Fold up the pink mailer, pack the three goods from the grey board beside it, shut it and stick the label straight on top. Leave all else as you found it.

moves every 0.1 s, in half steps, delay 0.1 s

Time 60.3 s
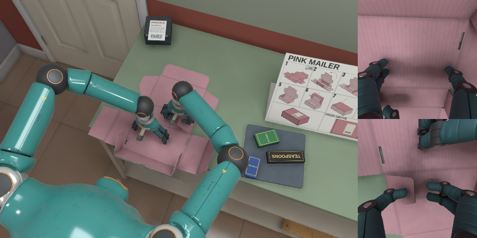C564 R494798395491600504406490533033t500474630i512523631m488523631e539733330 L469801381501600500407501538119t500568647i512432647m488432647e405703383

R544492492488500497500t500503500i500495500m500495500
R541498497478500500500t500504500i500495500m500495500 Lt500495501
R538502504471500504500t500504500i500495500m500495500 Lt500495501
R533504508467498506500t500504499i500495500m500495500
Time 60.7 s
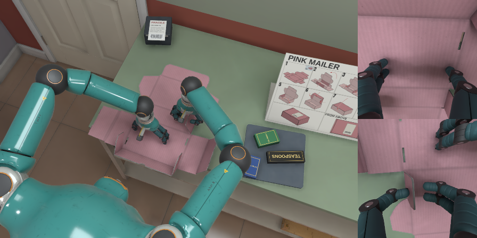C564 R504796393493599492406496534023t500477630i512517631m488518631e540730330 L469801381502600500407502538119t500569646i512432647m488432647e405704383

R529506507469498506500t500504499i500495500m500495500
R521506505477498506500t500504500i500495500m500495500 Lt500496501
R518506502486500503500t500504500i500495500m500495500
R513504502t500504500i500495500m500495500
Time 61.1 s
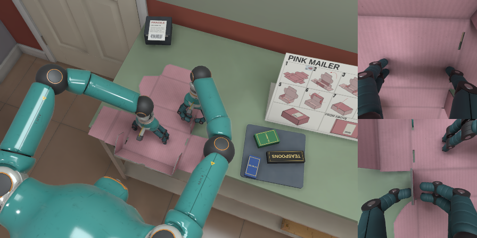C564 R509797394489595472406499534013t500482630i512512631m488512631e529731337 L469801381502600500407502538119t500569646i512432647m488432647e405704383

R510502500t500505500i500495500m500495500
R507502500500500500500t500505500i500495500m500495500
R506502502t500505500i500496500m500496500 Lt500496501
Rt500505500 Lm500499500
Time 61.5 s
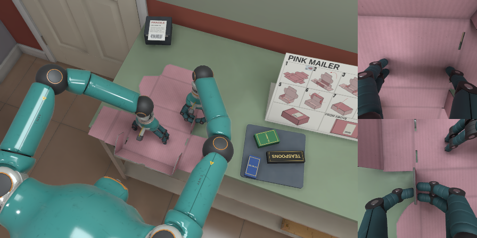C564 R511796393490595471406500534002t500487630i512506631m488506631e528731337 L469801381502600500407502538119t500569646i512432647m488432647e405704383

R503500502503500499500t500502499i500498499m500499499
R501498498509500497500t500505496i500495497m500496497
R500492490517500492500t500508493i500492494m500492494 Lt500497501
R497486483527500489500t500509493
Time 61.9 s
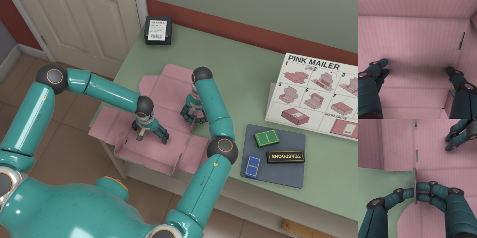C564 R510796392492597478406500534000t500489629i512505631m488505630e535730333 L469801381502600500407502538119t500569646i512432647m488432647e405704383

R496484481531500487500t500510494i500491495m500491496e570480454
R496484478530500489500t500509494e560478454
R494486474530500489500 Li500504502
R493490468530500489500m500491495
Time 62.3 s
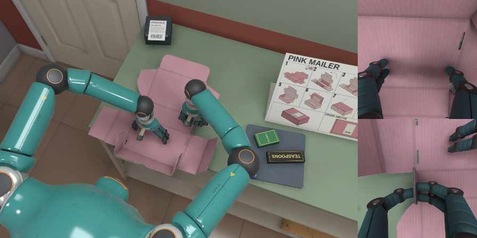C564 R509793388501600502406500533000t500489630i512505631m488505631e548727323 L469801381502600500407502538119t500569646i512432647m488432647e405703383

R489494463526502491500
R488498458519502494500 L498532499504498512500
R487506455514500493500
R488514458512500493500
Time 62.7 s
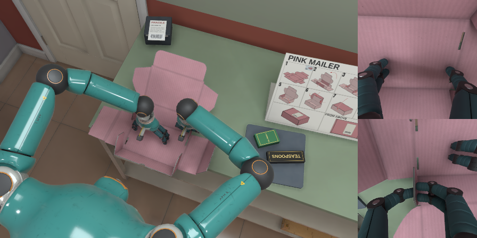C564 R506792381506598518406500534000t500489630i512504632m488505630e554726317 L469801380502600500408502538119t500569646i512432647m488432647e405704383

R489524459511500495500 Lm500498500
R491532460508502496500t500510493i500491493m500493497 Lt500498501
R493534464505502496500
R497532472502502497500 Lt500498500
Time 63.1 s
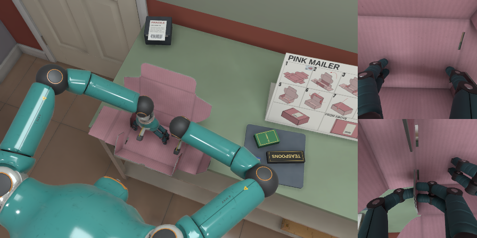C564 R503795374509595528406500533000t500489629i512504632m488505629e557728313 L469801380502600500408502538119t500569646i512432647m488432647e405704383

R499526480501502498500
hold
hold
Ri500490491m500493499
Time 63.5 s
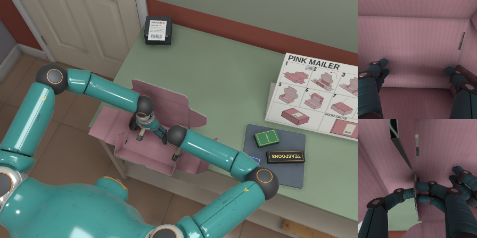C564 R502797371511594531406499533000t500490629i512504632m488505629e558730311 L469801380502600500408502538120t500569645i512432647m488432647e405704383

hold
L498520499502498511500t500503501i500500502m500494499
L497498498502498508500i500499502m500493499e516488494
L498464496503498507500t500491501i500509500m500508500
L498422492502500504500t500488500i500509499m500513501
L495402489498498499500t500489499m500512500
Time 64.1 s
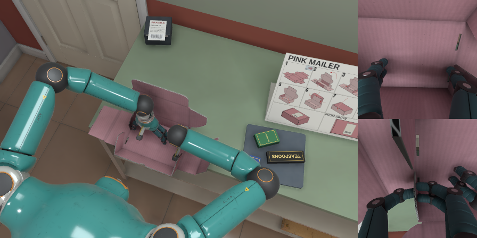C564 R502798371510595531406499533000t500490629i512504631m488505629e558731311 L469798380500600499407501538120t500569646i512433648m488429646e405701383

L488410489491492496500t500494499i500508499m500511500e460450495
L483436493483486493500t500496499i500510499m500511499
L479470498476482489500t500496500i500511500m500511500
L474494502472480488500t500495500i500511498m500512498
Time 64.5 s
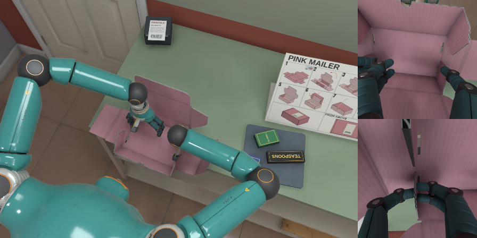C564 R502797371510595531406499534000t500490629i512505631m488505629e558730311 L466778378506599492405508531091t500556646i512448647m488448646e392691383

L473498504472478488500t500493500i500512494m500512493
Rt500508495i500489490m500494499 L476496503473478486500t500492500i500512489m500513488
L477498501473480486500t500491497i500513486m500512486
L476498500473480486500t500491494i500511490m500511491
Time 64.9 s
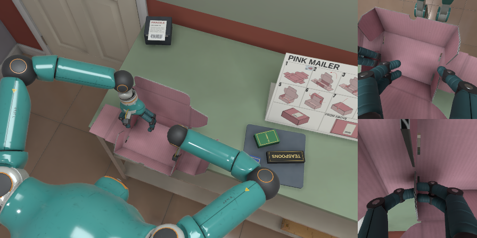C564 R502797371510595531406499534000t500490628i512505631m488505629e558730311 L461777378517595475403521514070t500549646i512461641m488462640e382695384

L474498502473478486500t500491491i500510494m500510495
L474498502475478488500t500490488i500509498m500510499
L477498501475480488500t500489489i500512499m500512499
L477498501473480486500t500491493i500505500m500505500e451524493
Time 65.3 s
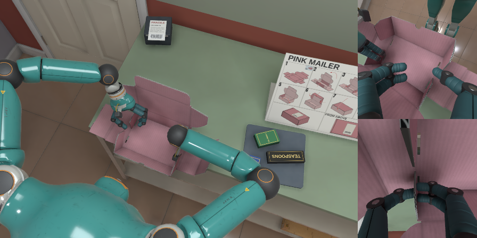C564 R502797371510595531406499534000t500490628i512504631m488505629e558730311 L456775378531587461405531493045t500537636i512474631m488475631e369701385

L476498500473478486500t500493497i500505500m500505500
L476498500473478486500t500495499i500504500m500503500
L476498500473480486500t500495500
L477498501473480486500t500493500i500502500
